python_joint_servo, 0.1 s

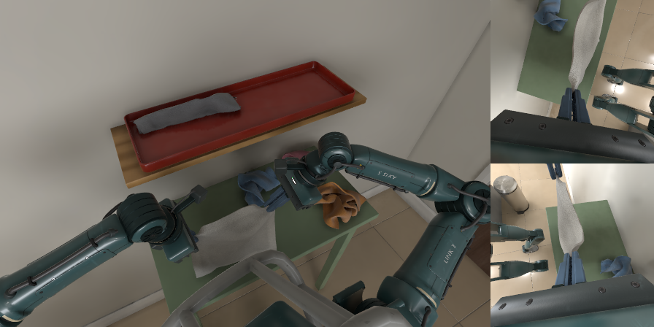R joints 130 68 -99 120 -53 73 -37, 373 -173 254, 19 54 -82, 98 -2 22, 3. L joints 124 33 -89 111 115 -78 -6, 377 26 255, 20 -30 -93, -98 -7 -19, 4. Torso joints 251. Base. Camera 53 44 836, 60 -29 -75, -44 -90 -1
right.servo_j([2.266, 1.185, -1.723, 2.095, -0.930, 1.273, -0.654])
right.gripper.move(0.003)
left.servo_j([2.170, 0.569, -1.549, 1.943, 2.013, -1.363, -0.109])
left.gripper.move(0.004)
torso.move(0.251)
base.move(0.000, 0.000, 0.000)

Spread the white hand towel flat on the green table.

right.servo_j([2.279, 1.099, -1.679, 2.067, -0.890, 1.254, -0.609])
right.gripper.move(0.004)
left.servo_j([2.186, 0.665, -1.499, 1.950, 2.059, -1.439, -0.213])
